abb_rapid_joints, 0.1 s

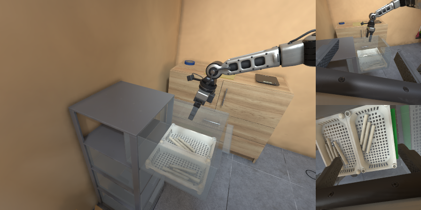R joints 42 95 -67 92 -83 53 -4, 357 -543 230, 21 4 -98, 0 -100 -4, 110. L joints 52 25 -23 75 123 -89 103, 490 79 494, -21 -97 -7, -94 22 -25, 110. Torso joints 455. Camera 253 64 619, 37 -76 -52, -89 -46 4
T_ROB_R: MoveAbsJ [42.5,94.5,-67.0,91.9,-83.4,53.5,-4.3], vmax, fine, tool0;
T_ROB_R: g_MoveTo 110.0;
T_ROB_L: MoveAbsJ [52.1,24.6,-22.9,74.9,122.8,-89.3,103.2], vmax, fine, tool0;
T_ROB_L: g_MoveTo 110.0;
Set_torso [454.6];

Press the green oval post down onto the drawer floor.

T_ROB_R: MoveAbsJ [43.1,95.2,-65.9,92.7,-82.8,55.5,-4.0], vmax, fine, tool0;
